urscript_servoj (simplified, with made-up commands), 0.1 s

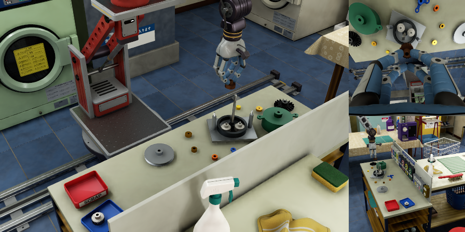R joints -5 48 103 0 29 102, 737 53 214, 0 0 -100, -12 -99 0, 11, tips 18 -13 147, 18 14 146, -18 7 146, -18 -5 146. Torso joints 565. Base. Camera 1536 -751 911, -64 46 -61, 58 81 0
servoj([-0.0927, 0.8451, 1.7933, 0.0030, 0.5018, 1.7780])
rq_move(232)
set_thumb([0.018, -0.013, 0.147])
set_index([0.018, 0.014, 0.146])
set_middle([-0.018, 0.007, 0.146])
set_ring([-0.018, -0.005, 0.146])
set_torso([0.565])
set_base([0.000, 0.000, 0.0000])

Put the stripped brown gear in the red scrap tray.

servoj([-0.0914, 0.8449, 1.7936, 0.0052, 0.5014, 1.7751])
rq_move(255)
set_thumb([0.018, -0.007, 0.145])
set_index([0.018, 0.005, 0.143])
set_middle([-0.018, 0.000, 0.143])
set_ring([-0.018, 0.002, 0.143])
set_base([0.000, -0.034, -0.0009])
